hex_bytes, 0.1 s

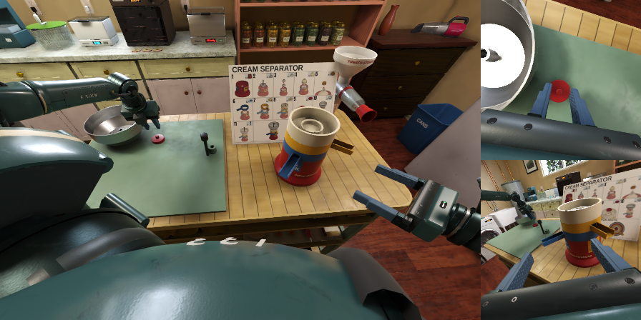R 291 331 230, -64 17 75, 76 0 65, 99. L -349 443 581, -4 94 34, 99 0 11, 32. Base. Head 31 48. Camera 527, 0 74 67, 100 0 0

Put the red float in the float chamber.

80080080080080080018F7D9806859800800800B60800800800800800
